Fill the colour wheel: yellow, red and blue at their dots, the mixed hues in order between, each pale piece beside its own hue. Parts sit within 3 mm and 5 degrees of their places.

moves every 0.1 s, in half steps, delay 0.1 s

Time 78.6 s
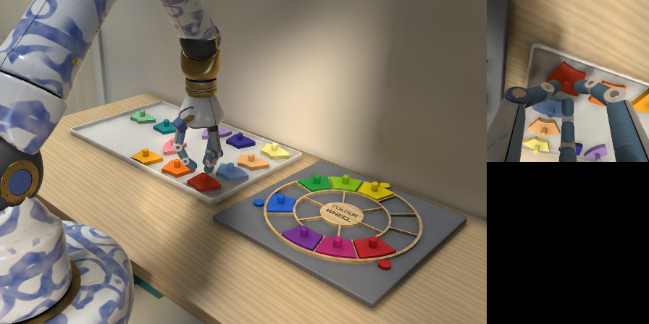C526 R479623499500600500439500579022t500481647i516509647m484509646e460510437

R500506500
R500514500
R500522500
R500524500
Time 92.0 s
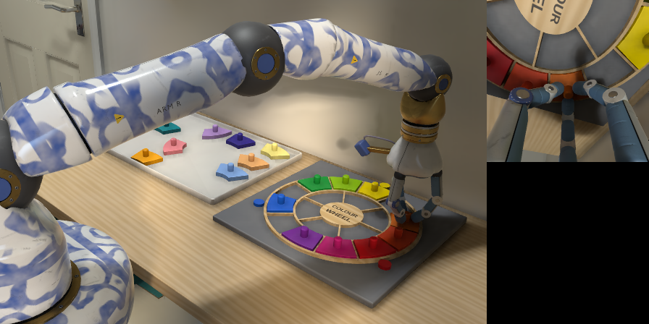C526 R574627462503600501577498564017t500485646i515508646m485508646e501549426

Rt500497500m499501500
R500490500i501501501
R500478500
R492458503
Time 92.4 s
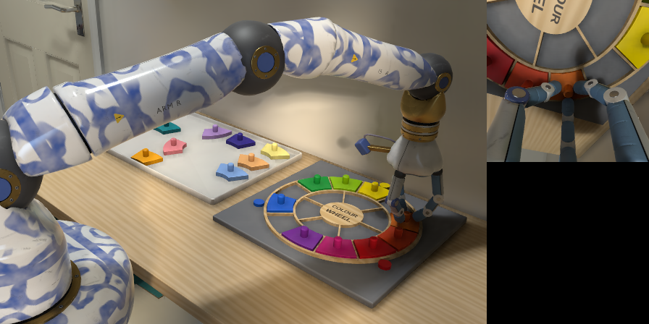C526 R574626462503600501577497564021t500481646i516509646m484509646e501548426

R480448510502500501500
R453460524
R427480535502498501500
R404492546502498501500e437420525
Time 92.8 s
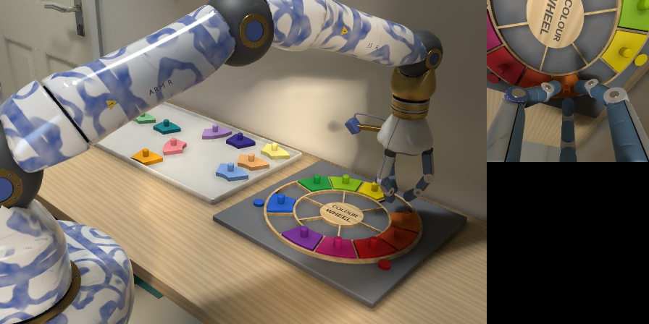C526 R567617466503600502577497564021t500481646i516510647m484509646e497539427

R392496552504498500500e430426526
R389498555e431436522
R386498555502498501500
R386500555504498502500
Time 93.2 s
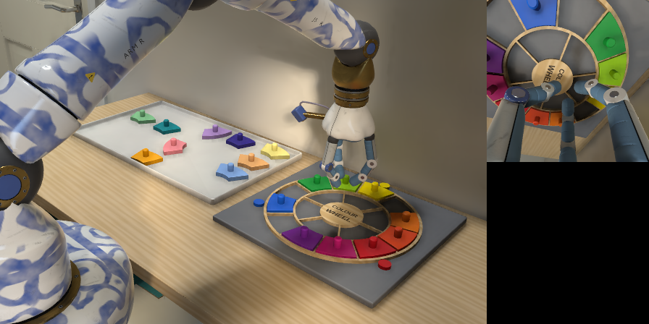C526 R544617477503600504576495565021t500481646i516510647m484509646e482522432

R386500555504498500500
R386500555
R386500555504498502500
R388500556504498502500
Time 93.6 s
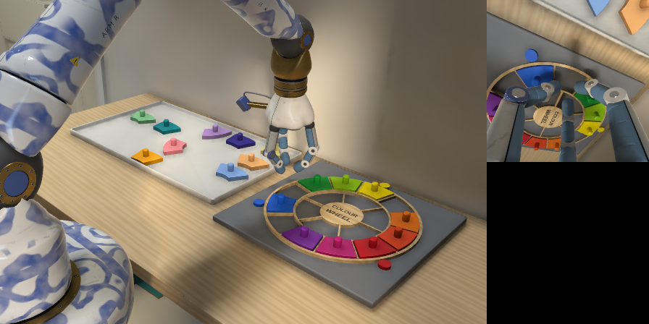C526 R519617489504600507575493565021t500481646i516510647m484509646e468513435

R388498556504498502500
R388500556504498500500
R389500555
R388500556504500500500
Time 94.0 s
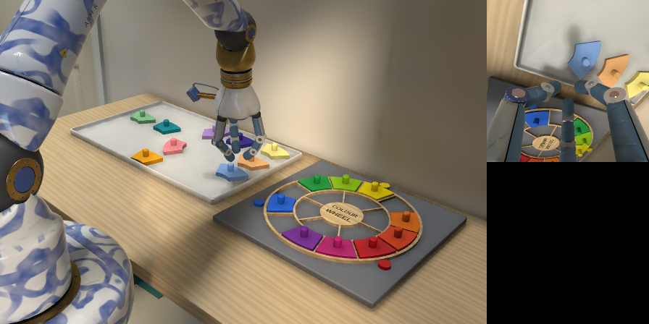C526 R494617502504599510574491566021t500481646i516510647m484509646e456510438

R388500556504498500500
R386500555504498500500
R386500555504498502500
R389500555504498502500
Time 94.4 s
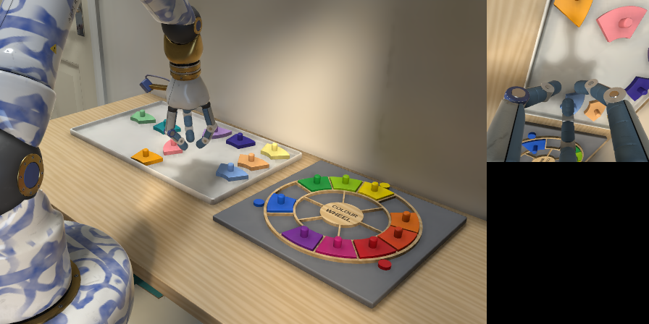C526 R469617514504599512574489566021t500481646i516510647m484509646e444509442

R396502554504498500500
R414512544
R435524533
R463526517502500501500
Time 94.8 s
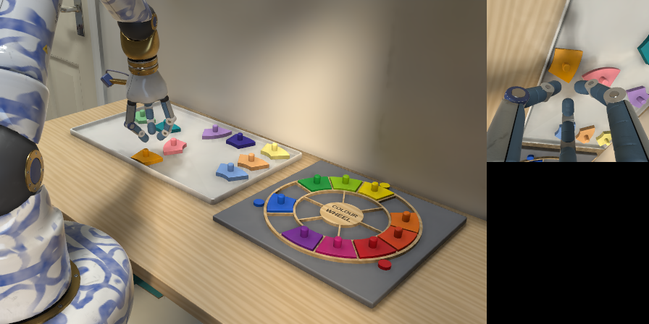C526 R448619524504599514573488567021t500481646i516510647m484509646e434512447

R483518507
R496510500
hold
hold
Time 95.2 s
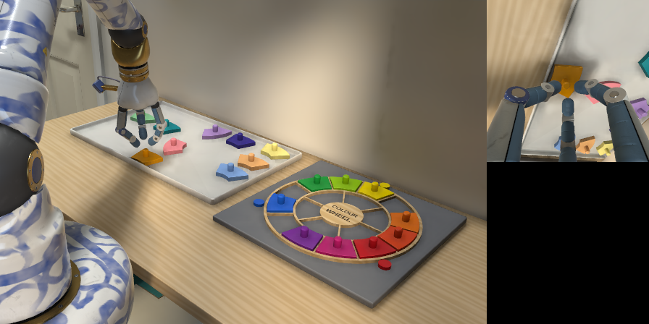C526 R445623526503599515573488567021t500481646i516510647m484509646e431515450

hold
hold
R502506501
R503516504
R501524503
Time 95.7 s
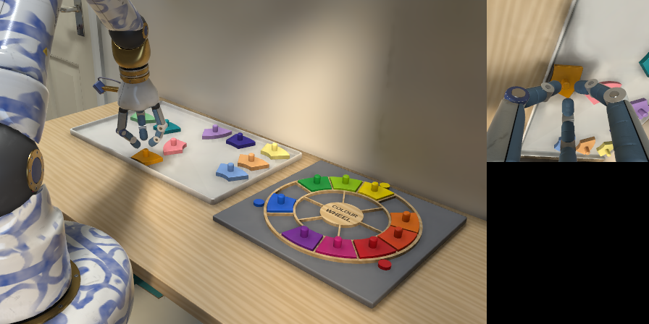C526 R445623526503599515573488567021t500481646i516510647m484509646e432515450

R502528501
R501522498
R500514500t500502500i498498500m502499500
Rt500504500i496497500m504498500
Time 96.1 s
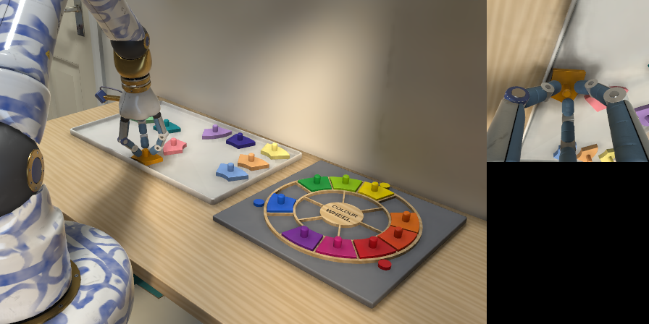C526 R445629526503599515573488567021t500481646i516510647m484509646e432518452

R500502500i496497500
Rt500504500i496498500m504498500
Rt500502499i496498498m504498498
Rt500509496i487493493m512493493
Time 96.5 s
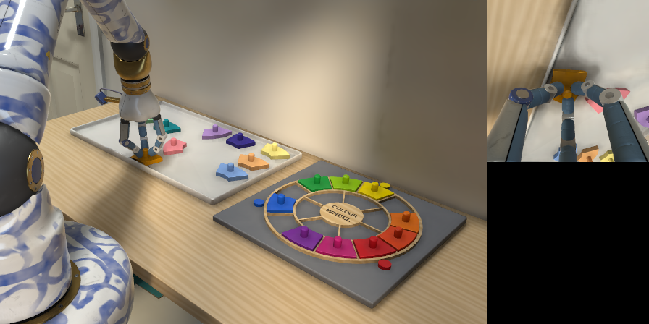C526 R445629526503599515573488567012t500485646i512507647m488508647e432518453

R500498500t500512494i484491490m515491490
R500488500t500511495i486492492m513492492
R503476499i487493492
R509456495t500510495i488493493m512492493
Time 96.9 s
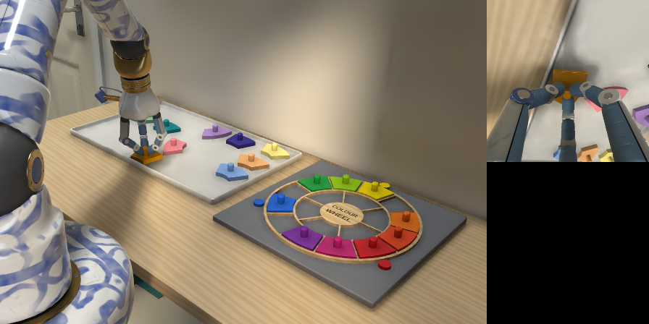C526 R445628527503599515573487567008t500487646i510505646m490507645e432518452

R522440491500502500500
R550448480501506498500t500509495i489493493
R579468470501510498500m511493493
R602484461500514500500
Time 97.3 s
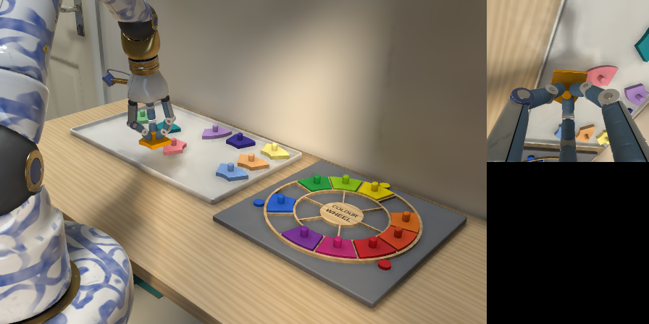C526 R453617523505599515575486565009t500487646i510505646m490506645e434512447

R613494455500516500500
R619500453501516498500
R619500453501516498500t500510495i488493493m512492493
R619500453501516498500
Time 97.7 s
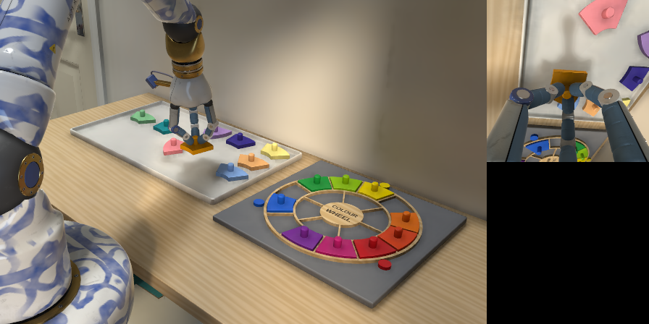C526 R478616514507599516582486555009t500487645i510505646m490506645e444509443

R619500453499516497500
R619500453499516497500
R619500453501516498500
R620498454501516498500
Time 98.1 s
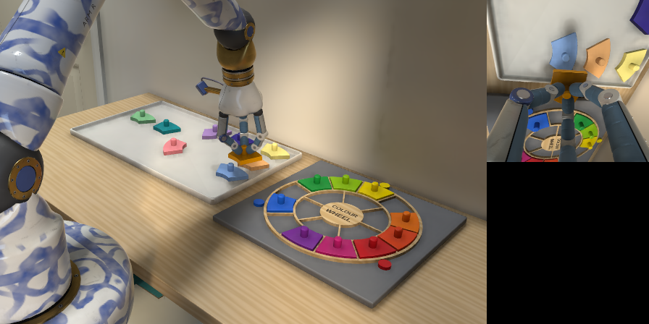C526 R504616504510598515588485545009t500487645i510505646m490506645e455510440

R619498453499516497500
R619500453499516497500
R618500455502516496500
R618500455502516496500
